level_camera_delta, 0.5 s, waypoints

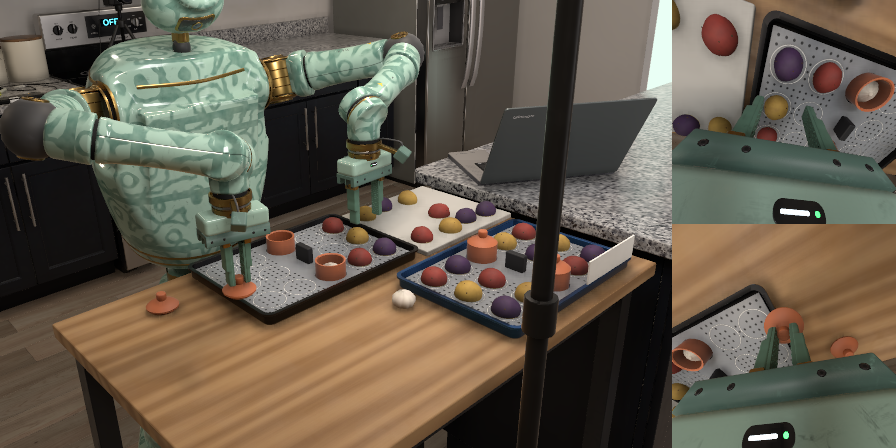R -182 516 1011, 0 100 0, -87 0 -49, 17. L 44 508 1257, 1 100 -1, -71 0 -71, 55. Base. Camera 596, -1 39 92, 100 3 0

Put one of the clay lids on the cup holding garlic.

R607482585500500500495 L533506649501507500500 B500500500
